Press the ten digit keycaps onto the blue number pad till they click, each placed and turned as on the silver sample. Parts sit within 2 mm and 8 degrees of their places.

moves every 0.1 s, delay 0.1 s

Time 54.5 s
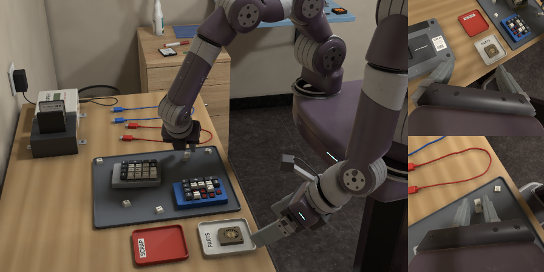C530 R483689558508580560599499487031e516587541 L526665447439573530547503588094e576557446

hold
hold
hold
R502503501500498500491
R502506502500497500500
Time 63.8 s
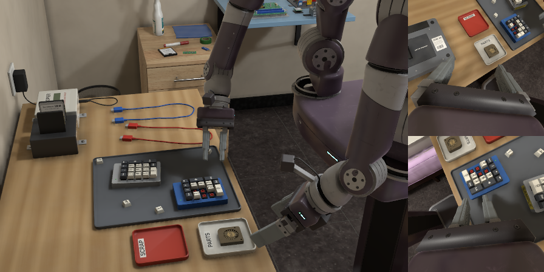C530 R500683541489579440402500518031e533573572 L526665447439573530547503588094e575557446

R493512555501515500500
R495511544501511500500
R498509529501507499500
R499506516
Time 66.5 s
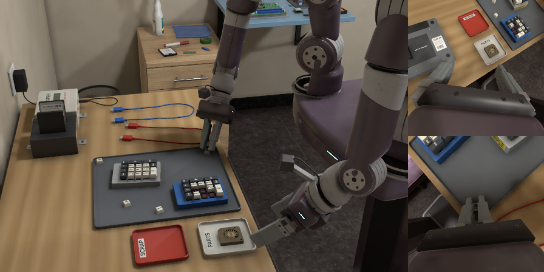C530 R497693560478580444407499537014e530581584 L526665447439573530547503588094e575557446

hold
R500493496501501497500
R499487490503504493500
R498485480508508487500
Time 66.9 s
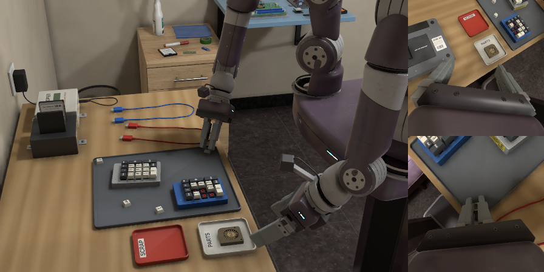C530 R497690557481584449409505541014e530577581 L526665447439573530547503588094e575557446

R497487472512512482500
R496489465516517484500
R495491460519522488500
R495492457517525496500
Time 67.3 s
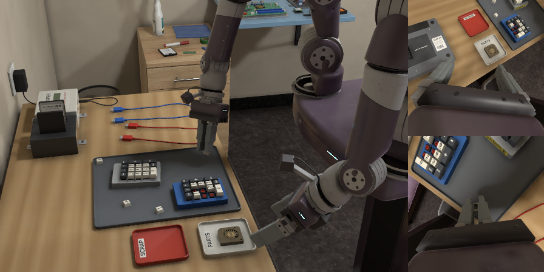C530 R495686542489597476425508566014e526566563 L526665447439573530547503588094e575557446

R495493456514527505500
R496493456509528513500
R498493457502527517500
R499494460495524520500e543519486 Le500500499
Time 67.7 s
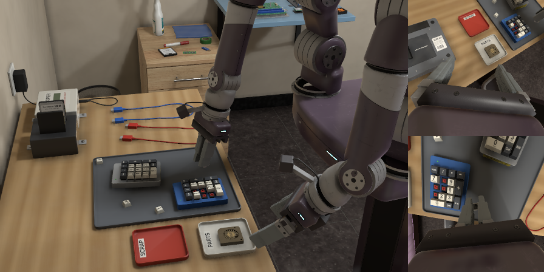C530 R493684526469595495453489588014e536565545 L526665447439573530547502588094e575557446

R498496463489520520500
R497499467486515517500
R498500473486510513500e516519497
R499501482490505508500e505511494
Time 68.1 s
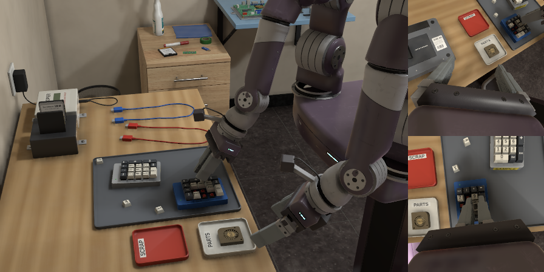C530 R493683511443582490478497598014e548575542 L526665447439573530547503588094e575557446

R499502489494502504500e500507495
R500502495e501504499 Le501500500
hold
hold
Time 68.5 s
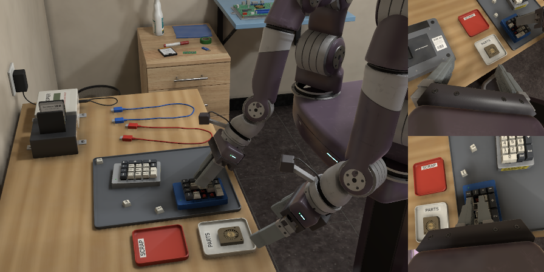C530 R493684509441580487479500598014e548576541 L526665447439573530547503588094e575557446

hold
hold
R500501502500501500500
R500502502500502500500
R501504502
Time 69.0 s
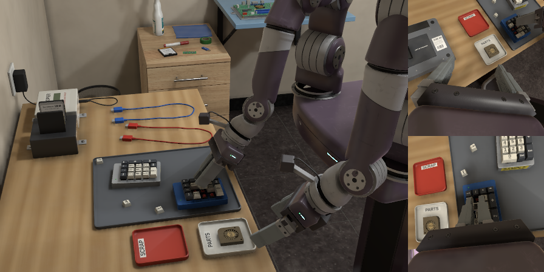C530 R492684509441580488480500598014e548577541 L526665447439573530547503588094e575557446

R501504501
R501503501
R501502501
hold
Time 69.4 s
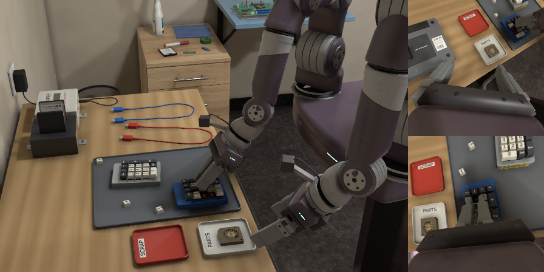C530 R493686509441580488481500598014e548578541 L526665447439573530547503588094e575557446

R500499501500500500510
R500499501500500500505
hold
R499497500
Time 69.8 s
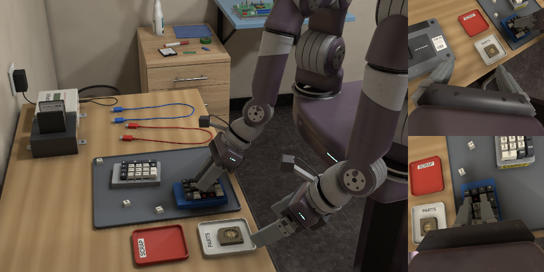C530 R493686509441580489481500598019e547578540 L526665447439573530547503588094e575557446

R498495500
hold
hold
hold
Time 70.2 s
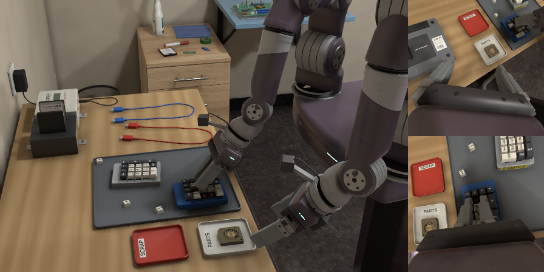C530 R492685509441580489481500598019e547577541 L526665447439573530547503588094e575557446

R501499501500500500481
hold
hold
hold
R499501500
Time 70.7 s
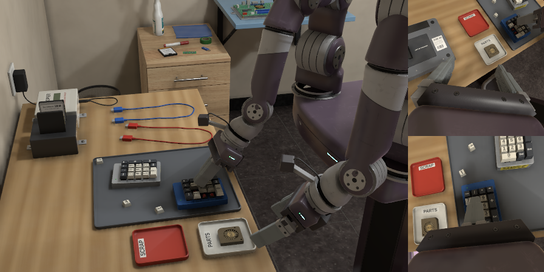C530 R492685509441580489481500598000e547577541 L526665447439573530547503588094e575557446

R499503500
R499504500
R500505500
R500506501
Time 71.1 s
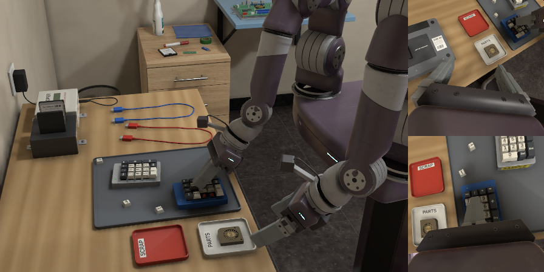C530 R492686509441580489481500598000e547578540 L526665447439573530547503588094e575557446

R500507501
R500507501
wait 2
R500507501500500499500
hold
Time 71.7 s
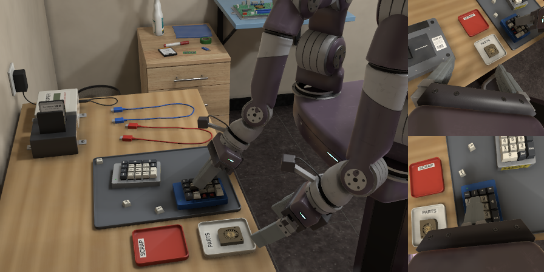C530 R491686509440579488481500598000e547579540 L527665447439573530547503588094e575557446

hold
R500508501
R500509501
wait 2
R500510501
hold
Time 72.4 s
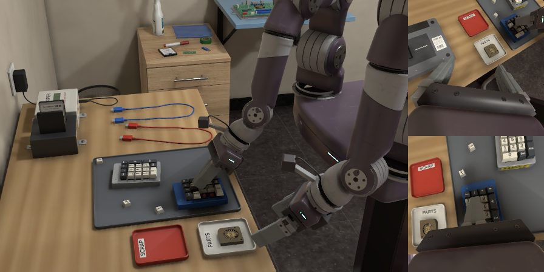C530 R491686509440579488481500598000e547579540 L527665447439573530547503588094e575557446

hold
R500502501
R501495501
R501494501
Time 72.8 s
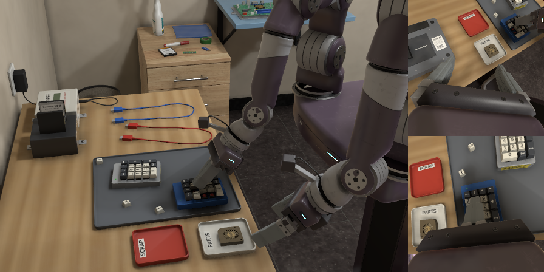C530 R492686509441580489481500598000e547578540 L526665447439573530547502588094e575557446

hold
R501498501
R500499501
R500502501
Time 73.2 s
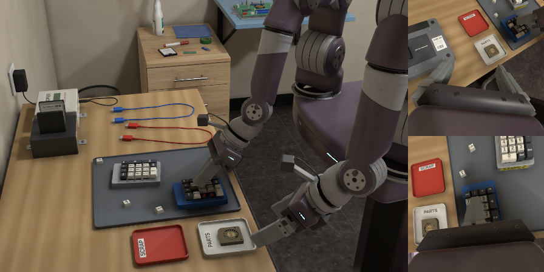C530 R492685509441580488481500598000e547577541 L526665447439573530547503588094e575557446

R500504500
R501506500
R501506501
R501505501
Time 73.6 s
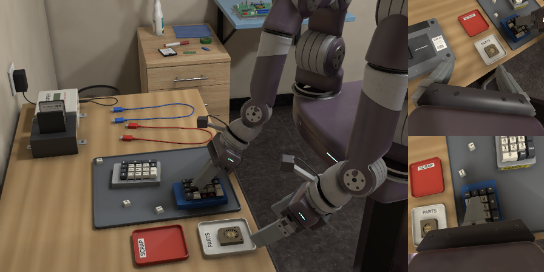C530 R491686509441580488481500598000e547579540 L526665447439573530547503588094e575557446

R501507501
hold
hold
hold
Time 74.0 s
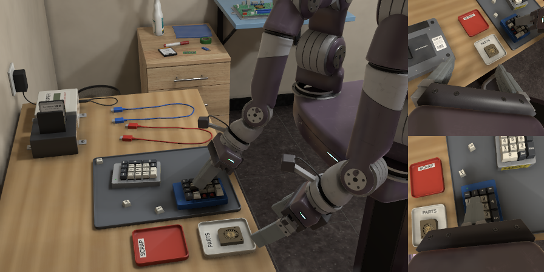C530 R491686509440579488481500598000e547579540 L527665447439573530547503588094e575557446

R497498504500503501500
R491490508499507504500
R478483515498515509500
R468482521498523514531
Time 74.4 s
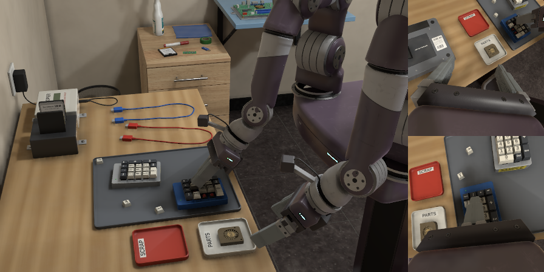C530 R487683512434575494492501600000e547578540 L526665447439573530547502588094e575557446

R460486526499530516500
R456490528500534515500
R454494530500535512500
R454497531500536508500
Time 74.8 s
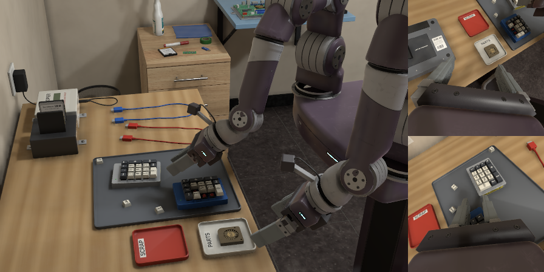C530 R471679521425562522531504595031e538585534 L526665447439573530547503588094e575557446

R454500531499536504500
R454503531497535500500
R453505531495533496500
R452507531493530493500
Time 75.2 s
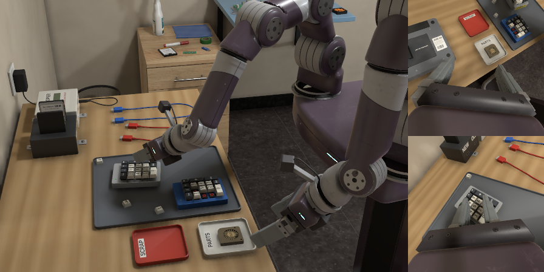C530 R448680535448562558578507562031e519596530 L526665447439573530547503588094e575557446

R453509530490526492500
R454511529488523491500
R460512525489517492500
R469514520491510495500
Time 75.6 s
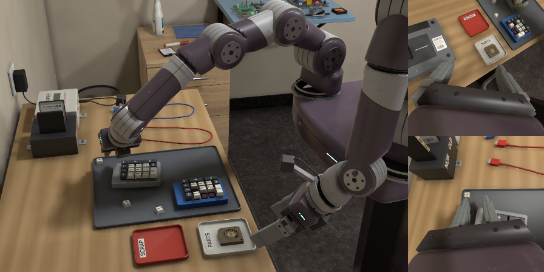C530 R431684546477575562594502533031e500614536 L526665447439573530547503588094e575557446

R480511513495505498500
R489507508498502499500
R496503503499500500500
R499501501
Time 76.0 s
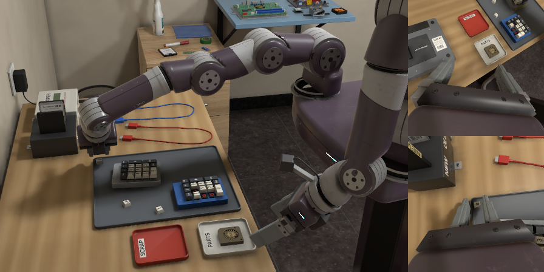C530 R423689550485580558597499525031e495627539 L526665447439573530547503588094e575557446

hold
hold
hold
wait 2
R502499501
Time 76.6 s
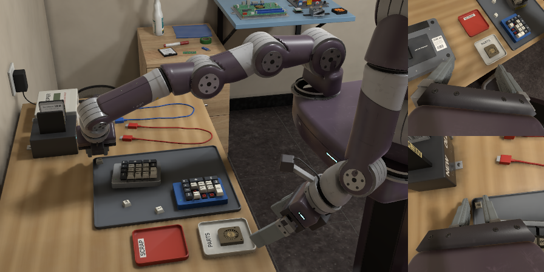C530 R423689550484580558597500526031e495627539 L526665447439573530547503588094e575557446

hold
hold
R502499500
hold
R502499501500500500491
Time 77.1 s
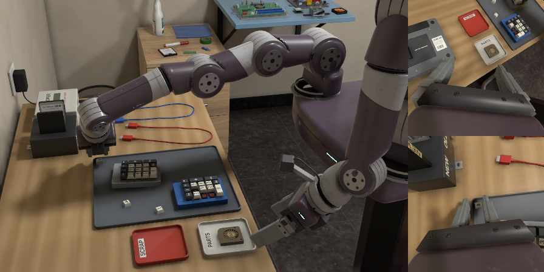C530 R423689550484580558597500526031e495626539 L526665447439573530547503588094e575557446

R502502503
R502506504
R501509504
R501509502
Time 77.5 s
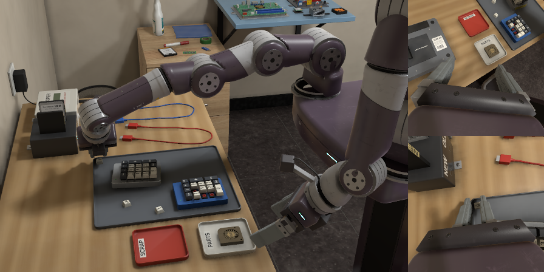C530 R423691551485580558597500526022e495628540 L526665447439573530547503588094e575557446

R501506501
R502503501
hold
hold
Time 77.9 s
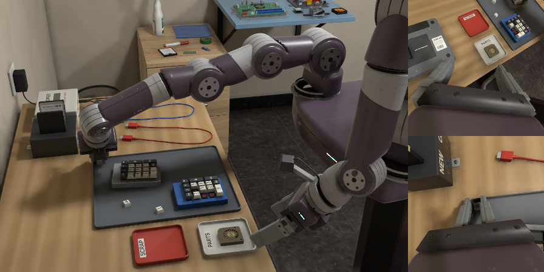C530 R423693551485580558597500526022e495629540 L526665447439573530547503588094e575557446

hold
R501499500500500501489
hold
hold
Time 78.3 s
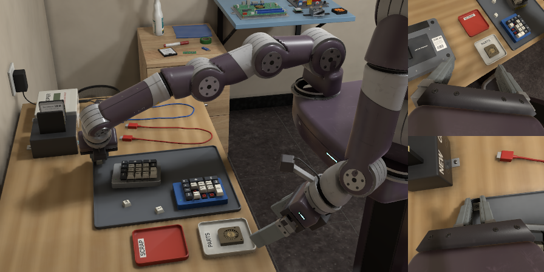C530 R423693551484580558597501526014e495629540 L526665447439573530547503588094e575557446

hold
R501499501500500500496
hold
hold
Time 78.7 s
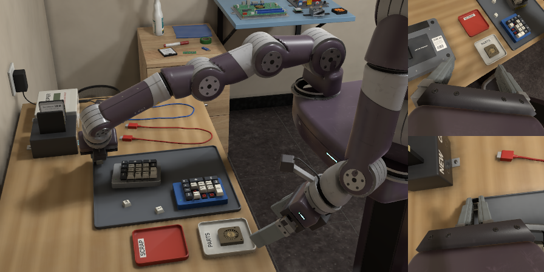C530 R423693551484580558597500526015e495629540 L526665447439573530547503588094e575557446

R503490499501497500500
R506482497502493499500
R512477492503484499500e513447495 Le499499500
R519478488505476498500e520439494 Le501502502
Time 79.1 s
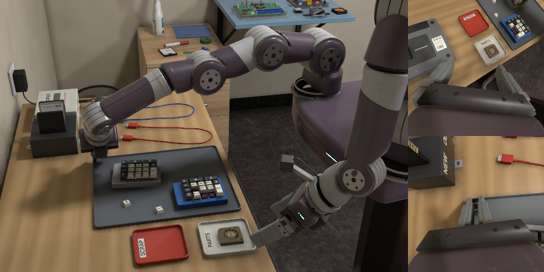C530 R425688550477578558593499538015e498616539 L526665447439573530547502588094e575557446

R523481484507470497500
R524486483508467496500
R524489481507466495500
R524492481507465494500
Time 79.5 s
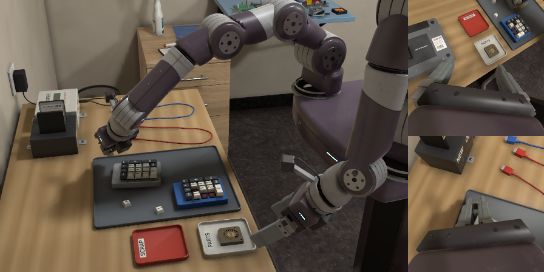C530 R434682543457574552569491571015e510595537 L526665447439573530547502588094e576557447

R524493482508465493500
R524494482507465493500
R524496482506465493500
R524497482506465493500
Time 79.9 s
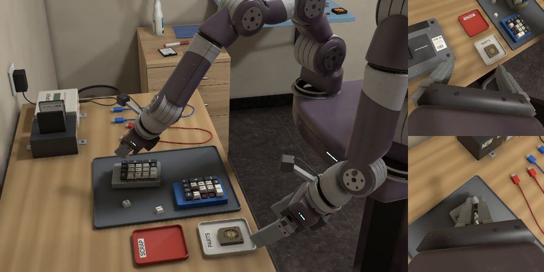C530 R444680535441574532523477595015e521584540 L526665447439573530547502588094e576557446

R524497482505465493500
R524498482504465493500
R524499483503465492500
R524499483502464492500
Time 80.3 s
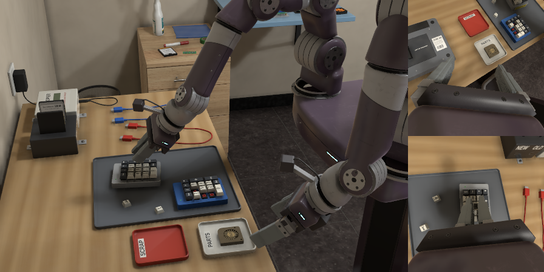C530 R455679527439579507471470591015e529578545 L526665447439573530547502588094e575557446

R525499483501463492500
R526499483500464492500
R526499483498464492500
R526500483496464492500
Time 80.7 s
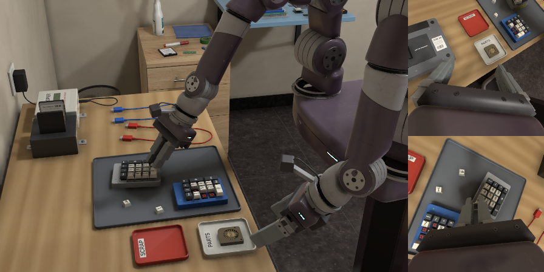C530 R468680519456586475421476557015e534576551 L526665447439573530547502588094e575557446

R527500483494464492500
R527501483493465492500
R526502484491467492500
R526503484490469492500
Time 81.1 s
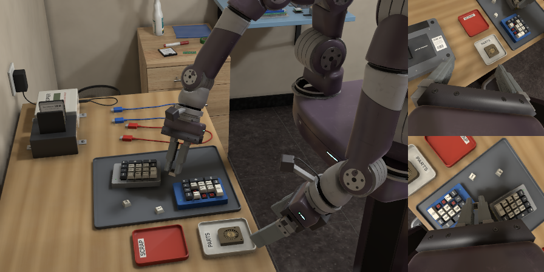C530 R479681513482587454402489518015e533579554 L526665447439573530547503588094e575557446

R523503485490474493500
R519504488491480494500
R513504491494487496500
R507503494497494498500
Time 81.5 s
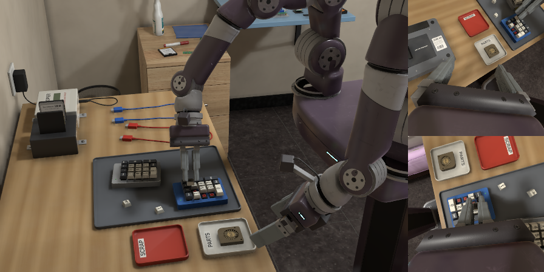C530 R490683507510581442401500484014e527584554 L526665447439573530547503588094e576557447

R503501497498498500500
R501500500
hold
hold
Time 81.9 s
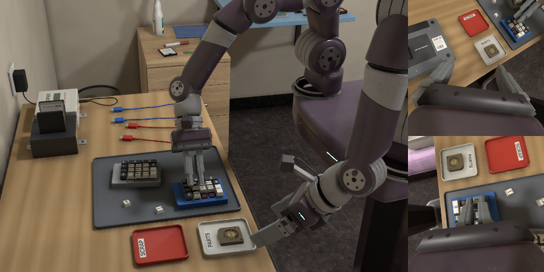C530 R491684506512580441402500480014e527585554 L526665447439573530547503588094e576557447

hold
hold
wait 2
R501500501500497500500
R501502502500495500500
